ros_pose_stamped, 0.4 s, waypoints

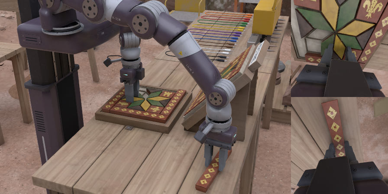R 586 -276 27, -1 0 -100, 99 -13 -1, 30. L 211 -18 54, 0 1 -100, 0 -100 -1, 39. Base. Camera 767 -1189 711, -35 82 -45, 92 38 -3
right_pose: {position: {x: 0.5863, y: -0.2761, z: 0.0267}, orientation: {x: -0.753, y: -0.658, z: 0.004, w: 0.001}}
right_gripper: {position: 0.0305}
left_pose: {position: {x: 0.2110, y: -0.0178, z: 0.0544}, orientation: {x: -1.000, y: -0.001, z: 0.001, w: 0.003}}
left_gripper: {position: 0.0387}
base: {forward: 0.0000, left: 0.0000, turn_left: 0.000}

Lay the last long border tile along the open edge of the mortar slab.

right_pose: {position: {x: 0.5854, y: -0.2758, z: 0.0413}, orientation: {x: -0.753, y: -0.658, z: 0.004, w: 0.002}}
right_gripper: {position: 0.0204}
left_pose: {position: {x: 0.2113, y: -0.0165, z: 0.0673}, orientation: {x: -1.000, y: -0.001, z: 0.000, w: 0.002}}
base: {forward: 0.0001, left: 0.0000, turn_left: 0.000}
